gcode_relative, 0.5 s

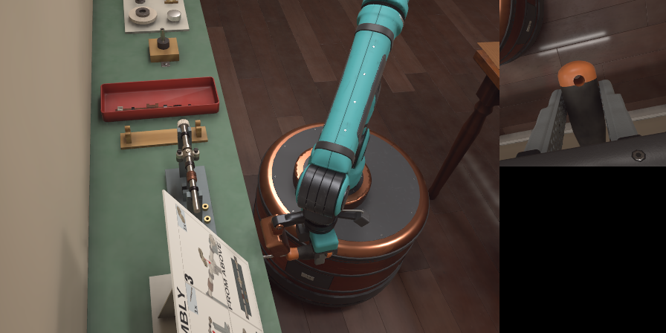R 379 393 780, -14 3 -99, 17 98 0, 33. Camera 783 827 1684, -29 -59 -75, -93 36 8

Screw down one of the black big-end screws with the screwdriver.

G91 G1 X-0.7 Y0.2 Z65.1 A-0.9 B-3.2 C0.0 S0.1
